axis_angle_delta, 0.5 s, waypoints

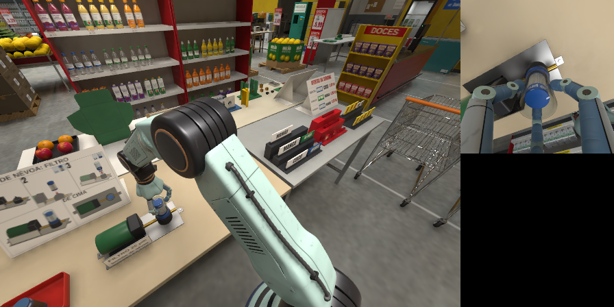R 524 163 121, 0 0 -100, -84 -54 0, 49, tips 0 -32 146, 28 16 146, -29 16 146. Base. Camera 38 160 718, 61 -45 -65, -59 -81 0

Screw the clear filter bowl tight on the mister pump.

position: -0.1 0.0 0.1; rotation: -0.01 -0.02 1.00 23.8; gripper: 5.8; thumb: 0.0 -0.4 0.0; index: 0.4 0.3 0.0; middle: -0.4 0.2 0.0
base: 0.0 0.0 0.0
